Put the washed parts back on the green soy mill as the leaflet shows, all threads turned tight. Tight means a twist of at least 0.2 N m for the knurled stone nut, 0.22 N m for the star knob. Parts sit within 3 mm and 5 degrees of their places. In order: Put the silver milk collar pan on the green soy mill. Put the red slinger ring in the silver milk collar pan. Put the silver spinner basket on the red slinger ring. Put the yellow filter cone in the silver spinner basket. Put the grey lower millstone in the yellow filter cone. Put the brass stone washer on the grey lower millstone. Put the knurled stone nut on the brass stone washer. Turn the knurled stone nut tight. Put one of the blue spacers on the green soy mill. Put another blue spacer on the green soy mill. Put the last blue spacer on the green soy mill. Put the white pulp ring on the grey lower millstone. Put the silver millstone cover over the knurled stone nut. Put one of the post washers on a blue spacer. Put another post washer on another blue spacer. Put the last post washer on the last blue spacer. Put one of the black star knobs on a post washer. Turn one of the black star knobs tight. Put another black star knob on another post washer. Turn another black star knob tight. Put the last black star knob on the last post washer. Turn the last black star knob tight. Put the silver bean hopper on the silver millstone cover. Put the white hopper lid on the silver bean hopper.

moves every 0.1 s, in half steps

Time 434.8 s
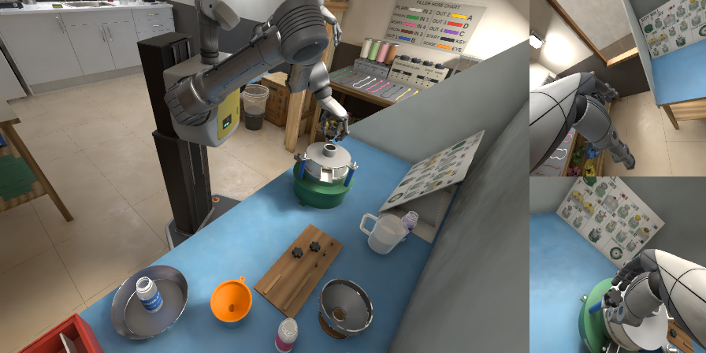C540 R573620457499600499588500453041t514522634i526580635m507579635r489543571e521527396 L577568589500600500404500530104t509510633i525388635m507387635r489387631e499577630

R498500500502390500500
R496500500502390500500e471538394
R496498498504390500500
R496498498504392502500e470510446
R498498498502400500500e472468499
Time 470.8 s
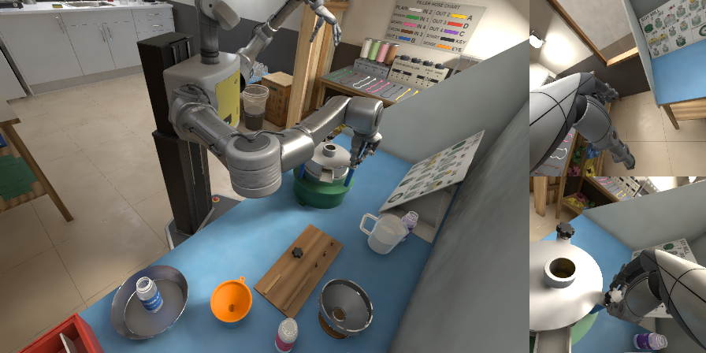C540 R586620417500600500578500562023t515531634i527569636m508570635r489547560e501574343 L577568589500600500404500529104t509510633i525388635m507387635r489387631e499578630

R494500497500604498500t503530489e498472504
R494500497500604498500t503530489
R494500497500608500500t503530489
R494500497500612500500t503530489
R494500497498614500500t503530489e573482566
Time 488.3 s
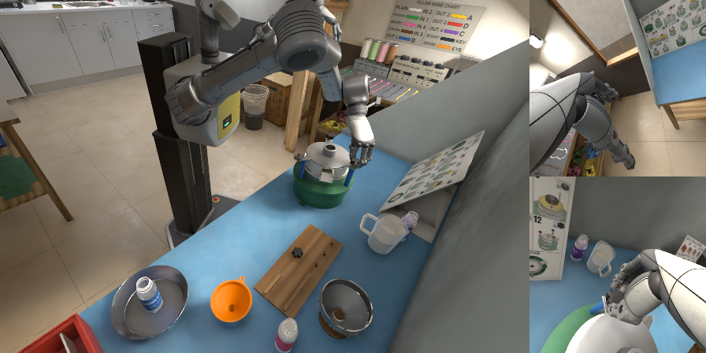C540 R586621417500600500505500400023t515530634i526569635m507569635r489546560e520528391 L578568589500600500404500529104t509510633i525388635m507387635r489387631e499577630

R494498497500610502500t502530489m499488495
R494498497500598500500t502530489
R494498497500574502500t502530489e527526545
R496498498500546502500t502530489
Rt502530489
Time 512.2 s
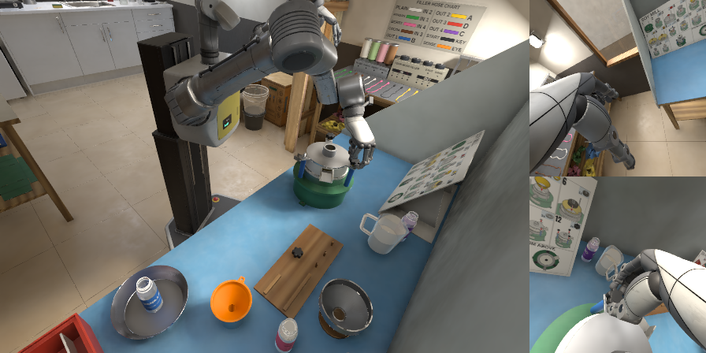C540 R586621417500600501523501403023t515530634i526569635m507570634r489546560e518528388 L577568589500600500404500530104t509510633i525388635m507387635r489387631e499578630

R494498495498612502500t503530489
R494498497498612502500t503531489m499488495e546528577
R494498497500598502500t503531489
R494498497500576502500t503531489e528522553
R496498498500548502500t503531489e517510548
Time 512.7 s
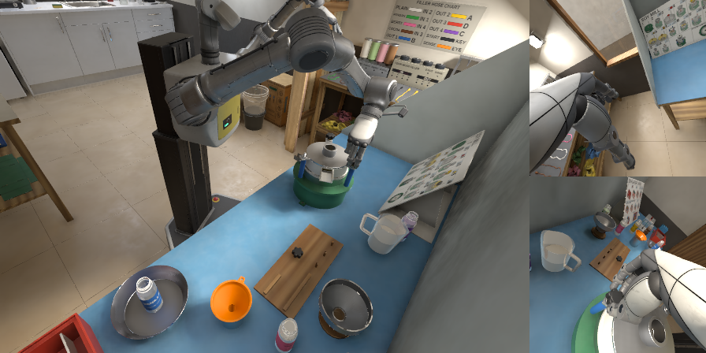C540 R586621417500600500441500420023t515530634i526568635m506569634r489546560e527532405 L578568589500600500404500530104t509510633i525388635m507387635r489387631e499577630

R496498500500522502500t503531489
Rt503531489
Rt503531488
Rt503531489
Rt501516496i498492498m500494498
Rt500499500i500499500m500499500
Ri500501500m500501500
hold
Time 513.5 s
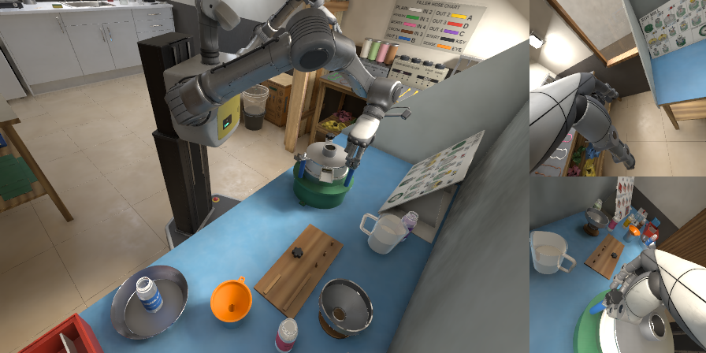C540 R586621417499600500437500423027t515527634i526570635m506571635r489546560e528533408 L577568589500600500404500530104t509510633i525388635m507387635r489387631e499578630

Rt500501500i500501500m500501500
Rt500500499i500501500m500501500
Rt499496500i500505500m500505500
Rt499493500i500509500m500508500r500498505
Ri499507500r500499506
Rt500498500m501503500r500499506
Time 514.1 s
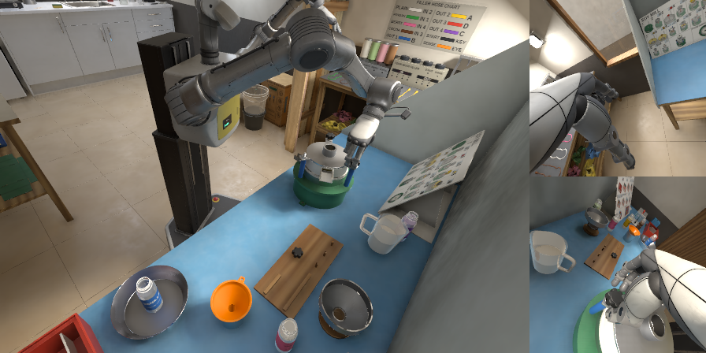C540 R586621417499600500437500423041t514521634i526579636m506579635r489545565e528533408 L577568589500600500404500530104t509510633i525388635m507387635r489387631e499578630

Rm501501500r500499506
hold
R498498498500488500500r500499503
R498498498500466500500r500500502
R496498498500438498500
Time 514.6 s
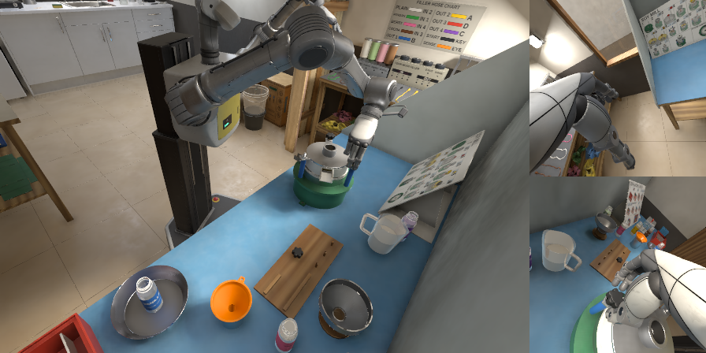C540 R586621417499600500451499413041t514522634i525579636m507579635r489544571e527532408 L578568589500600500404500530104t509510633i525388635m507387635r489387631e499578630

R496498498500412498500
R496498498500396500500e463464456
R498498498500390500500
R498498500500390498500
R498498500502390498500e451490412
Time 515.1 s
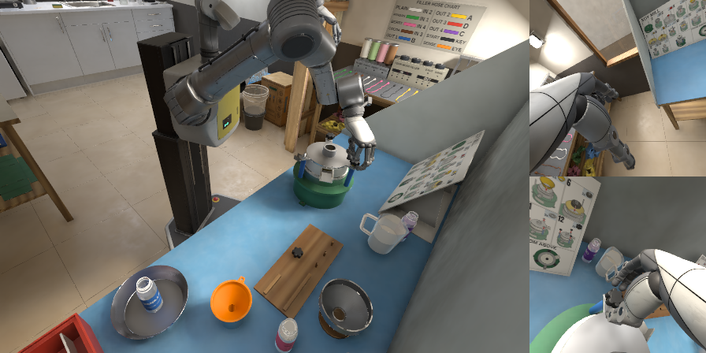C540 R586621417499600499546499411041t514522634i525579636m507579635r489544571e517524393 L577568589500600500404500530104t509510633i525388635m507387635r489387631e499577630

R496498498502392500500
R496498498502390500500e449518394
R496500498502402498500
R496500498502424498500
R498498498502452498500t501503500i500496500m500497500e476516459
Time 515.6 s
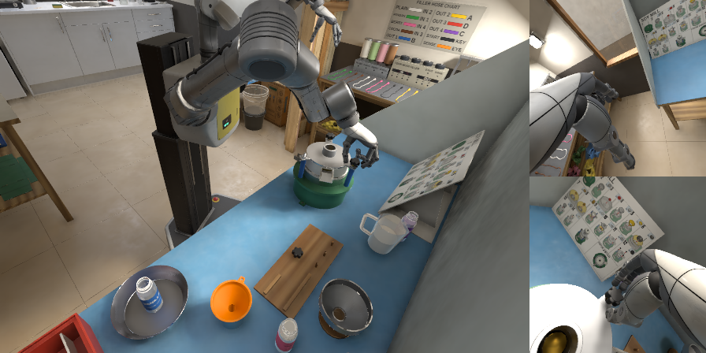C540 R586621417500600498597500476041t514522634i525579636m507579635r489544571e504527370 L577568589500600500404500530104t509510633i525388635m507387635r489387631e499577630

Rt501505500i500495500m500496500
R498498500502496500500i500495500m500496500
R498500498502500500500t501504500i500495500m500496500
Rt501503500i500495500m500496500
Rt501503500i500494500m500496500
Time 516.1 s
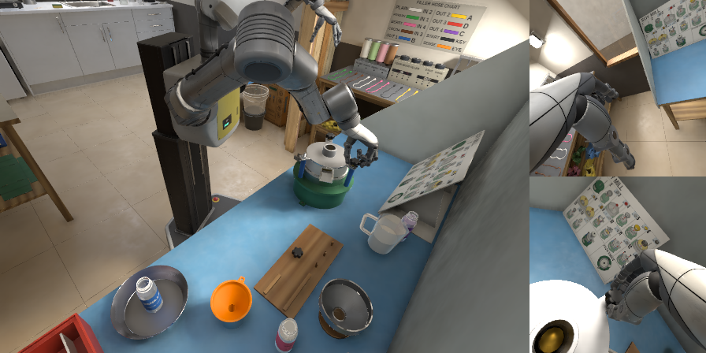C540 R586621417500600499598500481028t515528634i526572636m507573635r489544571e502528368 L577568589500600500404500530104t509510633i525388635m507387635r489387631e499578630

R496498498t501504500i500500499m500496500
Rt500499500i500500499m500495500
Rt500505499i499494499m500498499
Rt501516496i498487498m499493497r500500497
Rt503527491i498483495m499488494
Rt503531489i498481494m499486494r500500497
R496498500500508500500t503531488i497481493m500485494r500500497
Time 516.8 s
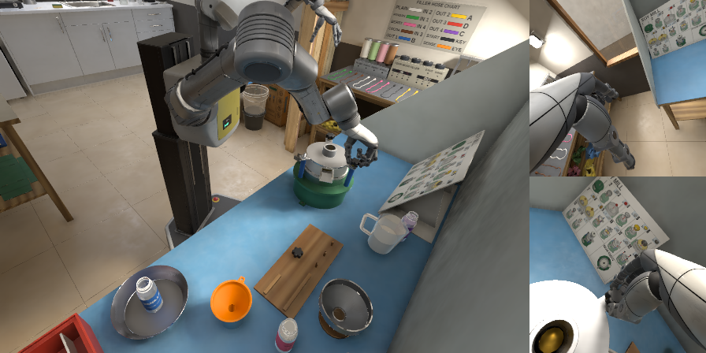C540 R586621417500600500598500481023t515531634i526570636m506569634r489544569e502528367 L577568589500600500404500530104t509510633i525388635m507387635r489387631e499578630

R496498500500522500500t503531488r500500497
R498498500500542500500t503530488i496481493m500488495r500500497
R498498500500560500500t503530489r500501497e534482558
R498498500500572500500t503530489r500501497
R498498500498576500500t503531488i497481494r500501497
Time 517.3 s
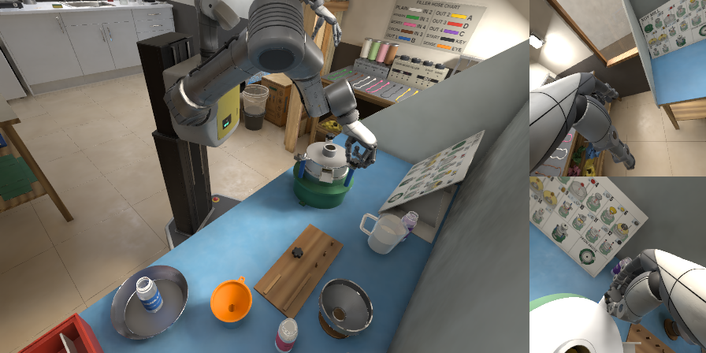C540 R586621416500600500581500441022t515531634i526569636m507568634r489545564e509525378 L577568589500600500404500530104t509510633i525388635m507387635r489387631e499578630

R498498500498572500500t503531488r500501497e538490576
R498498500500566500500t503531488
R498498500500562500500t503531488r500501498
R500498500498560500500t503531488r500501499
R500498498498560500500t503531488m500491497e530508558
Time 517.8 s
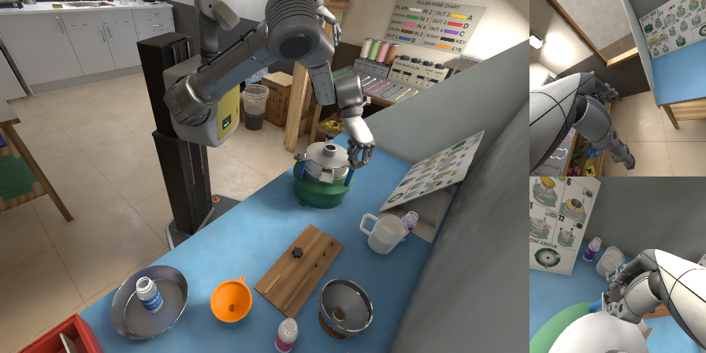C540 R585621416500600500532500405019t515531634i526568636m507564633r489546560e517524393 L577568589500600500404500530104t509510633i525388635m507387635r489387631e499577630

R502498498500560500500t502531488m500495498
R502498498500560500500t502531488
R504498498500560500500t502531488
R504498496498560500500t502531488
R502498496498562500500t502531488
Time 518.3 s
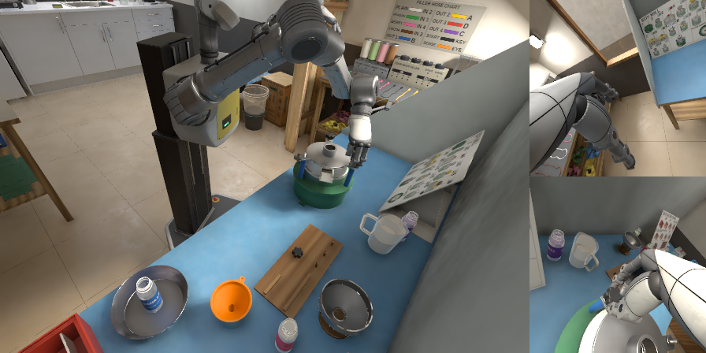C540 R585621417499600500478500402019t515531634i526567636m507564633r489547560e524528404 L577568589500600500404500530104t509510633i525388635m507387635r489387631e499577630

R502498496500554500500t502531488
R505498494500536500500t502531488
R503498494500520500500t502531488
R503498494500510498500t502531488
Rt502531488
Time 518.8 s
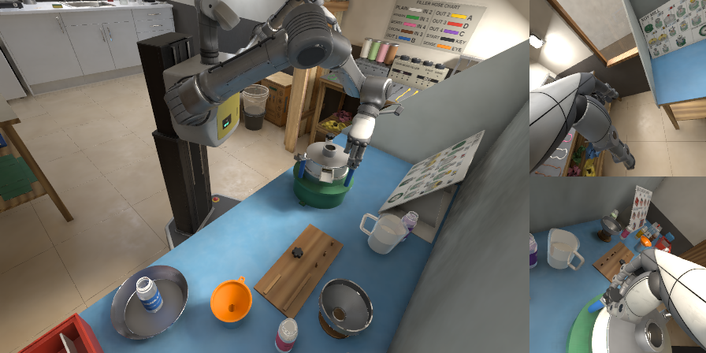C540 R585621417499600500453500412019t515531634i527568636m507565633r489547560e527531406 L577568589500600500404500530104t509510633i525388635m507387635r489387631e499577630

Rt502531488m499494498
Rt502531488
Rt501516495i498491497m500497499
R503498492t500499500i500499500m501500500
Ri500501500
Rm500501500
Rt500502500i500502500m500502500
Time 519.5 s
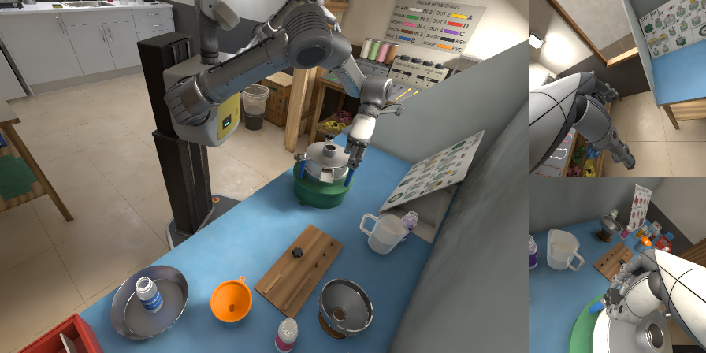C540 R585621417499600500452500412024t515527634i527569636m507565633r489547560e527531406 L577568589500600500404500530104t509510633i525388635m507387635r489387631e499577630

Rt500502499
Rt500498499i500505500m500506500
Rt499495499i499509500m500513501r500498505
Rt499494500i499509500m500517502r500497507
Rm500510501r500498508
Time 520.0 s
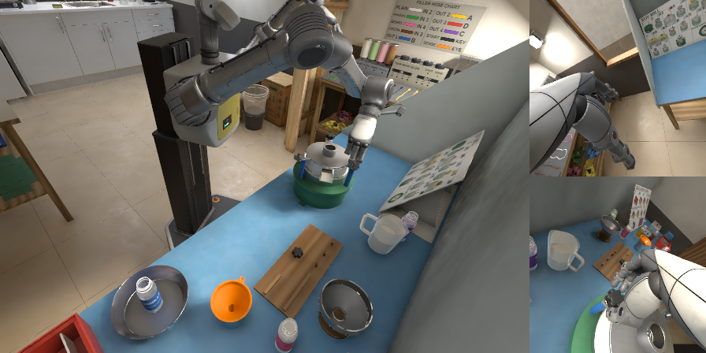C540 R586621416500600500451500413039t514522634i526578636m507578634r489544564e527531406 L578568589500600500404500530104t509510633i525388635m507387635r489387631e499577630

Rt500499501m500502501r500499506
Rt500501500m500497500r500500504
hold
Rt500501500m500499500r500500501
hold
hold
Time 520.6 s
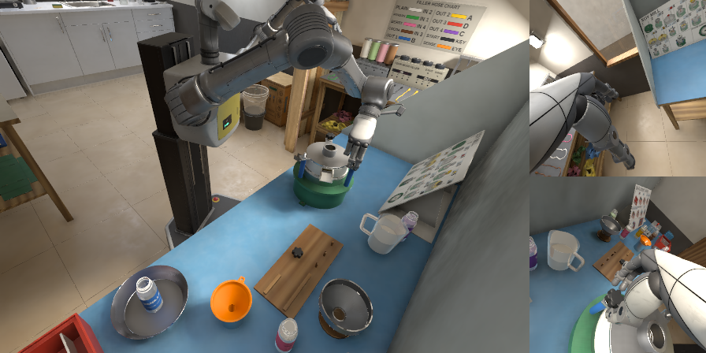C540 R586621417500600500451500413042t514522634i526580636m507579635r489544571e527531406 L577568589500600500404500530104t509510633i525388635m507387635r489387631e499578630

R498472500e497490512
R498446498500498500500t500499500i500501500m500501501
R495436491500484500500m500501501
R492440481500466500500m500501500
R482460462500456500500
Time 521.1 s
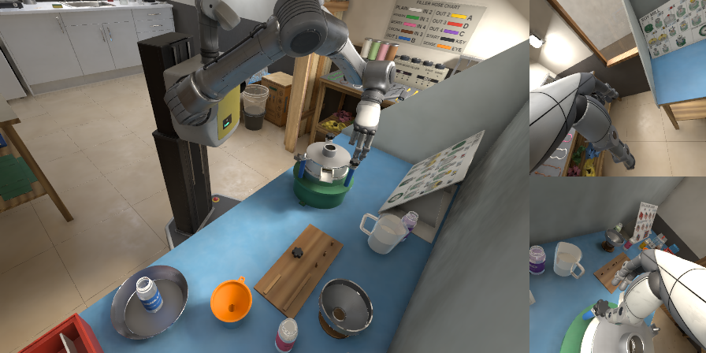C540 R585608414500600500467500406043t514521634i526581636m507580636r489543571e521524404 L577568589500600500404500530104t509510633i525388635m507387635r489387631e499578630

R470482444500450500500
R461504431500444500500
R458518425500440498500e437484409
R456528423500436498500e434494402
R456532423500436500500e431514390
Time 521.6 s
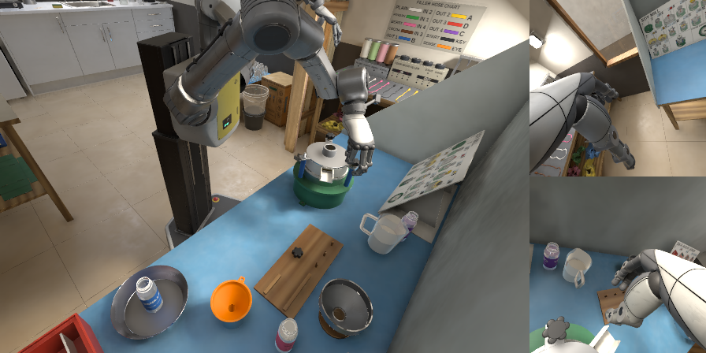C540 R575612395500600500523500403044t514521634i526581636m507581635r489543571e504518381 L577568589500600500404500530104t509510633i525388635m507387635r489387631e499577630

R454534423500438500500e424544367
R452536418500438500500e410564360
R449536416502436498500e394580362
R447534416502436498500e377594370
R443534413500438498500e367596393
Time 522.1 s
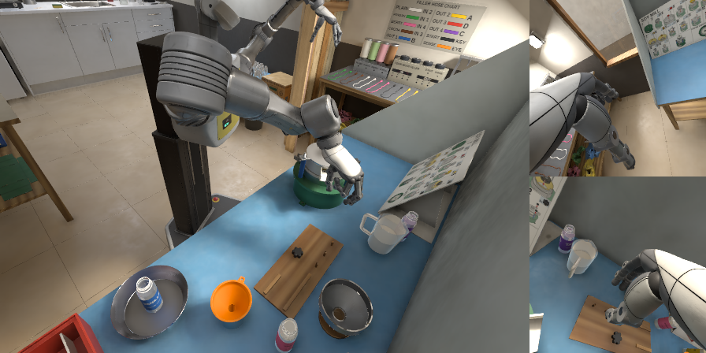C540 R561621374500600500574500433044t514521634i526581636m507581635r489543571e477536345 L577568589500600500404500530104t509510633i525388635m507387635r489387631e499578630

R441538413500438500500e360586421
R440546419502436500500e361582443
R442554425502436498500
R442566439502438498500
R446576456500438500500
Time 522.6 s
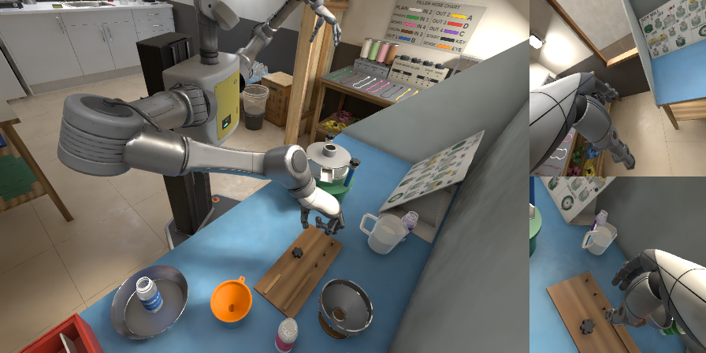C540 R545636355500600500599500487044t514521634i526581636m507581635r489543571e442555332 L577568589500600500404500530104t509510633i525388635m507387635r489387631e499578630

R454580477500440500500e460530494
R462580496502444500500e487526493
R471564507502456500500e503516494
R483544510500470498500e514504498
R491522507500484500500
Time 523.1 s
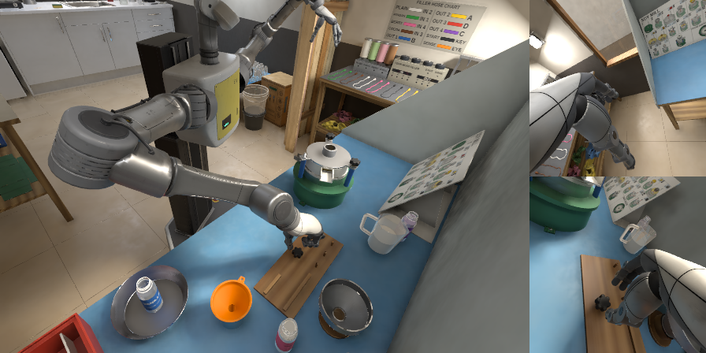C540 R538654355501600500596499528044t514521634i526581636m507581635r489543571e438561331 L577568589500600500404500530104t509510633i525388635m507387635r489387631e499577630

hold
R498500502500500500500
R498498500
hold
R498500500
R500510500
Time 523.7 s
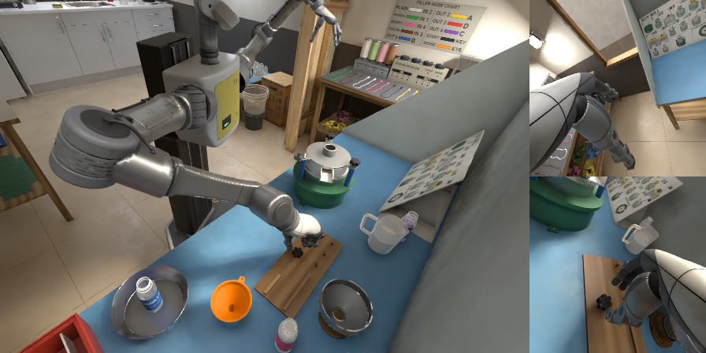C540 R538654355500600500596500529044t514521634i526581636m507581635r489543571e439561331 L577568589500600500404500530104t509510633i525388635m507387635r489387631e499577630

R502518502
R502526502
R500532500
R498532500
R498528500
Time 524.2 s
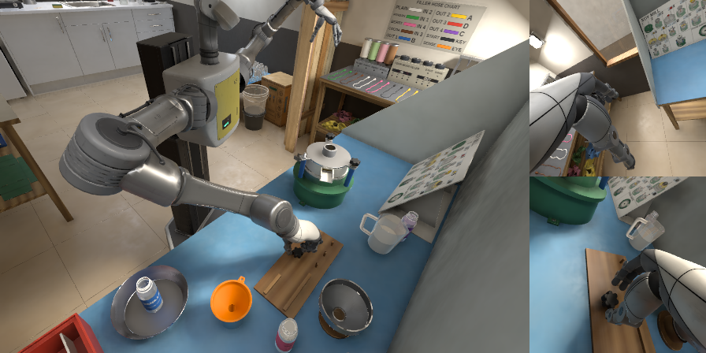C540 R538661356500600500596500529044t514521634i526581636m507581635r489543571e443563329 L577568589500600500404500530104t509510633i525388635m507387635r489387631e499577630

R498518500
R498512500
R498506500
R498504500
hold
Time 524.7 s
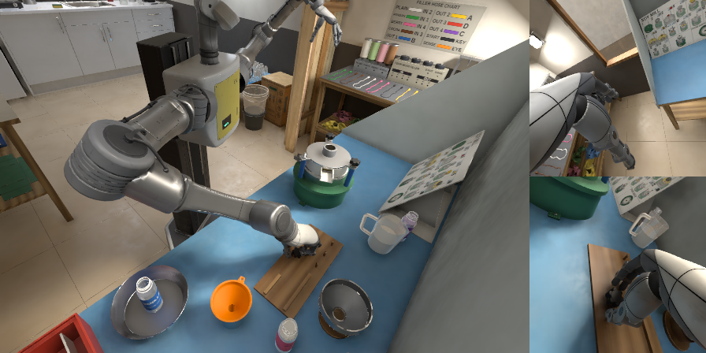C540 R538665356500600500596500529044t514521634i526581636m507581635r489543571e444565329 L577568589500600500404500530104t509510633i525388635m507387635r489387631e499578630

hold
hold
Rt501504500i499495500m500496500
Rt501505500i499493500m500495500
Rt501505500i500493500m500495500
Rt501505500i500493500m500495500
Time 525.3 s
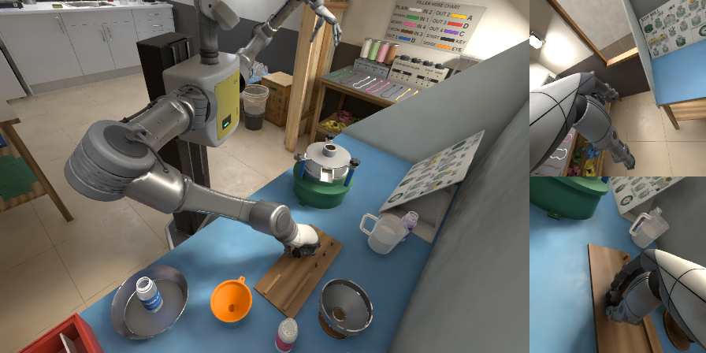C540 R538665356500600500596500529033t514526634i526573636m507575635r489543571e444566329 L577568589500600500404500530104t509510633i525388635m507387635r489387631e499578630

Rt501504500i500493500m500495500
Rt501504500i500493499m500495500
Rt500499500i500498499m500495500
Rm500495500
Rt501508498i499495499m500498499
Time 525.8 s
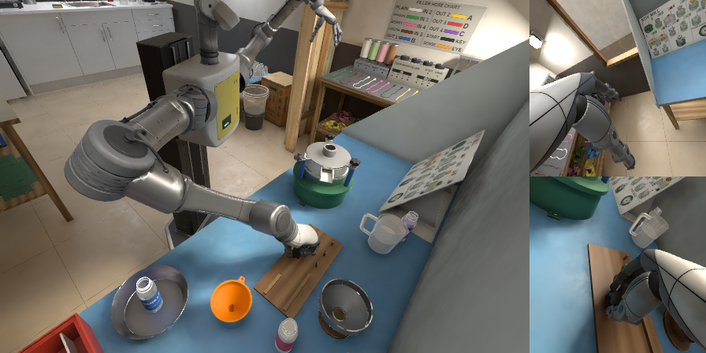C540 R538665356500600500596500529027t514526635i526569635m507569636r489543571e444566329 L577568589500600500404500530104t509510633i525388635m507387635r489387631e499577630

Rt502522495i499490498m499494497r500500498
Rt504532489i498484495m499488494r500500497
Rt504534487i497482493m499485493r500500497
R498496500t503533488i497480493r500500497
R498492500t503532489r500500497
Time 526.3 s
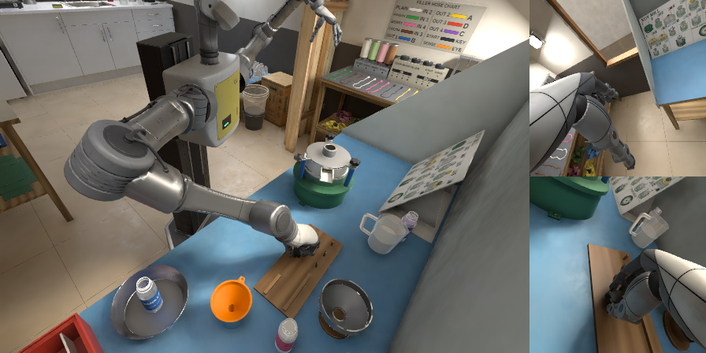C540 R538665356500600500596500529022t515530634i527568636m506569635r489544567e444565329 L577568589500600500404500530104t509510633i525388635m507387635r489387631e499577630

R500486500t503532488r500500497
R500478500t503532488m500486494r500501497
R498472500t503533488i495481493r500501497
R498466500t503533488r500501497
R498464502t503533488
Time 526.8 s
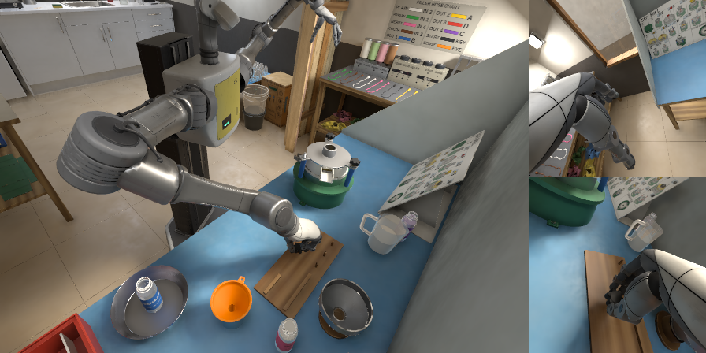C540 R538658356500600500596500529023t515530634i526568636m507568635r489545562e441562330 L577568589500600500404500530104t509510633i525388635m507387635r489387631e499577630

R498464502t503533488r500501498
R498474500t503533488
R498488500t503533488r500502499
Rt503533488
Rt503533488m499487495
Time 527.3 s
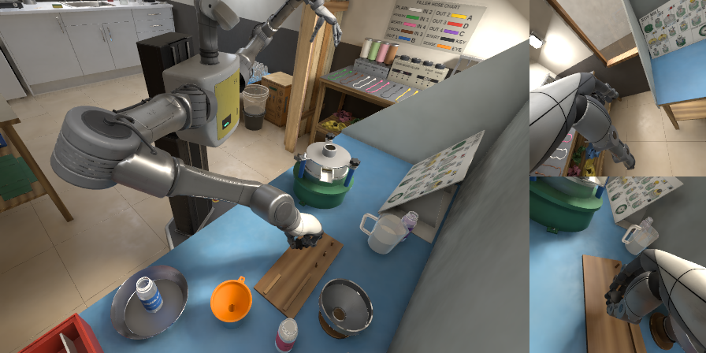C540 R538654356500600500596500529023t515530634i526568636m507568635r489547560e439561331 L577568589500600500404500530104t509510633i525388635m507387635r489387631e499577630

Rt503533488
Rt503533488
Rt503532488
R500498502t503532488
Rt503532488
Rt503533488
Rt503533488
Rt503532488
R500496502t503532488
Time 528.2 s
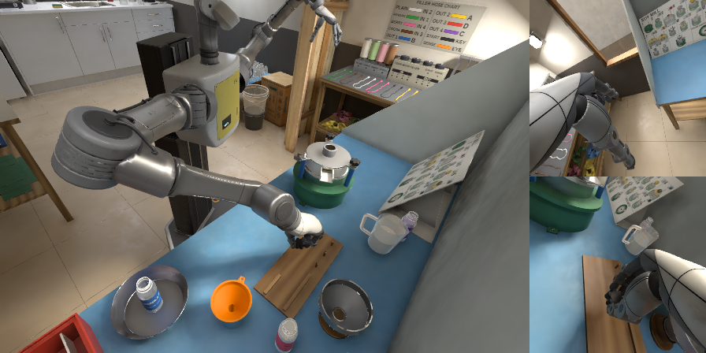C540 R538654356500600500596500529023t515530634i526568636m506568635r489547560e439561331 L577568589500600500404500530104t509510633i525388635m507387635r489387631e499577630

R510484517t503532488
R520468534t503532488
R531454552t503532488
R538446560t502532488
R543440567t502532488
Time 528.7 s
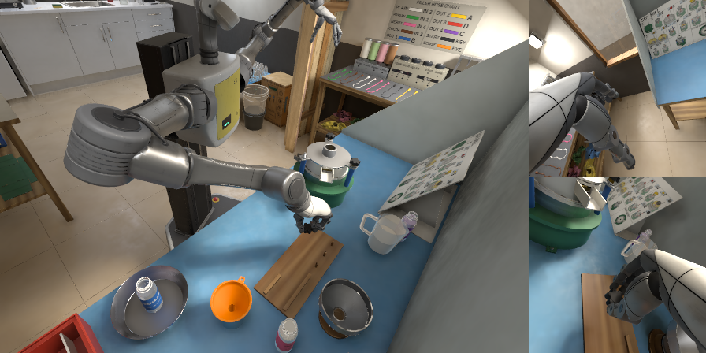C540 R545645366500600500596500529022t515530634i526568636m506568635r489547560e445559331 L577568589500600500404500530104t509510633i525388635m507387635r489387631e499577630

R543438569t502532488i497480492
R539442565t502532488
R534450554t502532488
R526460541t502533488
R517474528t502533488
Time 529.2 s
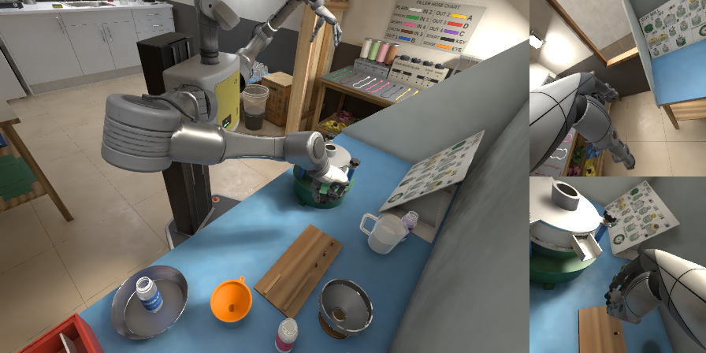C540 R556631382500600500596500529022t515529634i527568636m506568635r489547560e458553333 L577568589500600500404500530104t509510633i525388635m507387635r489387631e499578630

R506486515t502533488
Rt502533488
Rt502533488
Rt502533488
Rt502533488i496480492m500488495
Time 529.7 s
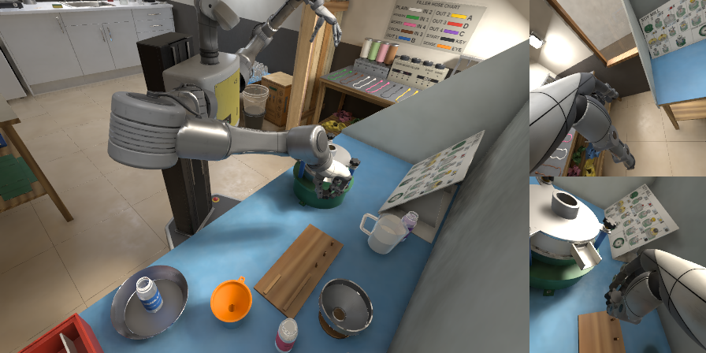C540 R557629384500600500596500529022t515529634i527568636m506568635r489547560e459553333 L577568589500600500404500530104t509510633i525388635m507387635r489387631e499578630

Rt502533488
Rt502533488 B498497500
Rt502533488 B494487500
R496498498t502533488 B488473500
Rt502533488 B482461500
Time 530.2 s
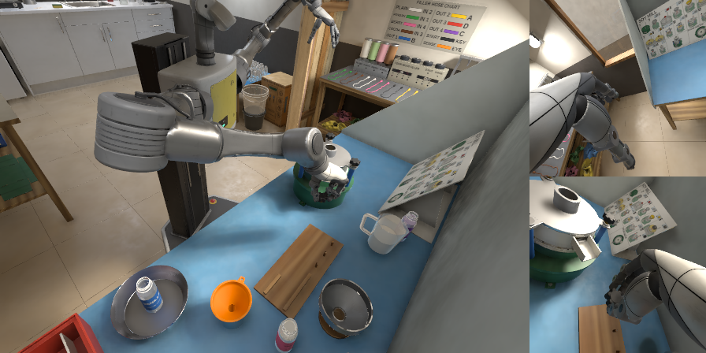C540 R552629378500600500596500529022t515529634i527568636m507568635r489547560e455553328 L572569583499600499404500529104t509510633i525388635m507387635r489387631e495578625

Rt502533488 B477453500
Rt502533488 B475449500
Rt502533488 B475449501
Rt502533488 B478453501
Rt502533488 B482462500
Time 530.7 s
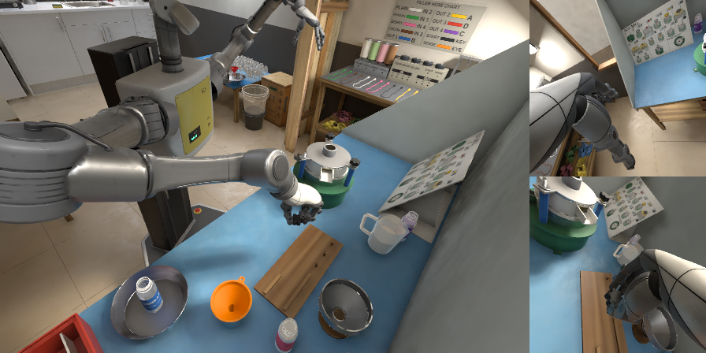C540 R531629356500600500596499529022t515529634i527568636m507568635r489547560e436553307 L551567561500600500404500529104t509510633i525388635m507387635r489387631e474578604

Rt502533488 B488474500
Rt502533488 B494488500
Rt502533488i496479492
Rt502533488
Rt502533488
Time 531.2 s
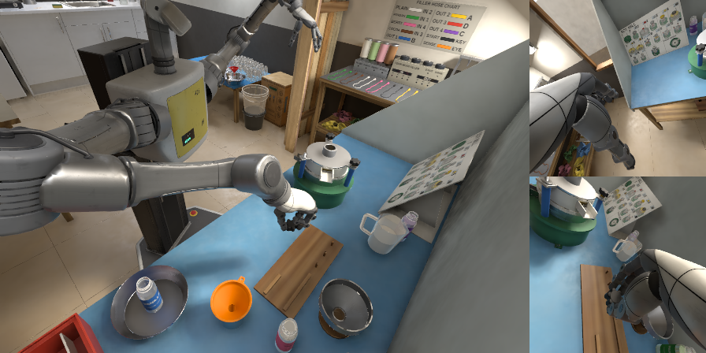C540 R529629353500600500596500529022t515529634i528567636m507568635r489547560e431553301 L549568558500600500404500529104t509510633i525388635m507387635r489387631e469577598

Rt502533488
Rt502533488
Rt503533488
Rt503533488
Rt503533488
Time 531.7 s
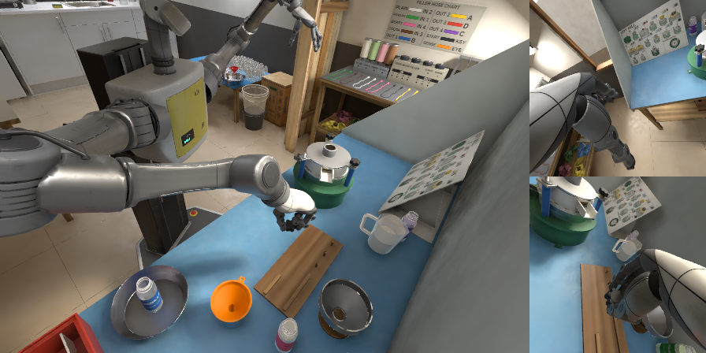C540 R528629352500600500596500529022t515529634i528567636m507568635r489547560e430553301 L548568557500600500404500529104t509510633i525388635m507387635r489387631e469578598

Rt503533488
R498498500t503533488
R500492516500490500500t503533488
R506486541500480500500t503533488
R513480566500468500500t503533488m499489496
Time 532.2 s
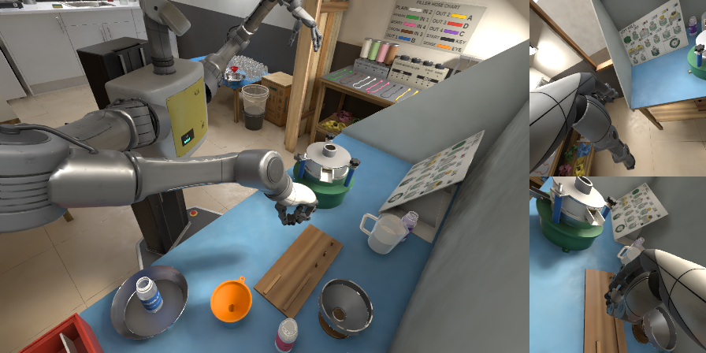C540 R529627358500600500592500539022t515529634i528567636m507568635r489547560e433552302 L548568557500600500404500529104t509510633i525388635m507387635r489387631e469578598

R515474582500458500500t503533488
R518470592502452500500t503532488i494478491
R518468596502452500500t503532488m500488495e574466538
R518468598500452498500t503532488i495478491e578470543
R520468599500450498500t503533488i497478491e582484543
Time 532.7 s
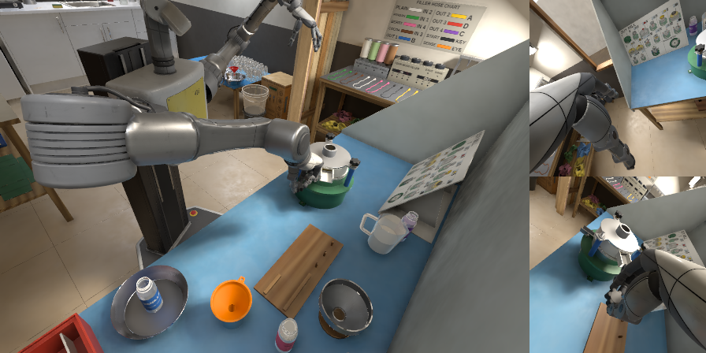C540 R535619384500600500566500575023t515529634i525568636m507568635r489547560e452544311 L548568557500600500404500529104t509510633i525388635m507387635r489387631e469577598

R520468597502450500500t503533488e584498543
R518468598502450500500t503533488e586510543
R518468598502450500500t503533488e587516548
R518470596502450500500t503533488e591522556
R518470596502450500500t503533488e588524562
